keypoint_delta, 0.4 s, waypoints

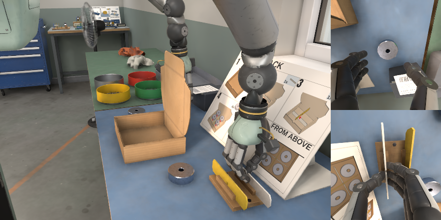R 188 388 541, 0 100 0, -95 -1 -30, 0, tips 0 -8 145, 23 8 147, 0 8 146, -23 7 146. L 67 344 985, 11 99 0, -4 0 100, 85, tips 0 52 145, 23 -50 147, 0 -50 147, -23 -50 147. Base. Camera 1234, 0 39 92, 100 1 0

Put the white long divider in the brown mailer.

R493458501t500512495i500494498m500495498r500495498 L500500500500500495500500504t500500500i500500500m500500500r500500500 B500500500
